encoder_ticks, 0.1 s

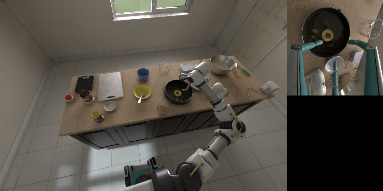R joints 88 73 -61 100 77 -94 55, 631 -532 1081, 40 -9 -91, 77 -50 39, 98, tips 0 -56 200, 48 28 200, -48 27 200. Torso joints 305. Base. Head -15 55. Camera 109 -30 1819, 55 -14 -82, -26 -97 -1
3054,2875,1348,3188,2919,979,2671,98,0,-56,200,48,28,200,-48,27,200,305,0,0,2048,1877,2674

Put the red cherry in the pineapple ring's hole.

3008,2985,1363,3321,2870,1124,2717,98,0,-56,200,48,27,200,-48,28,200,305,0,0,2048,1876,2674
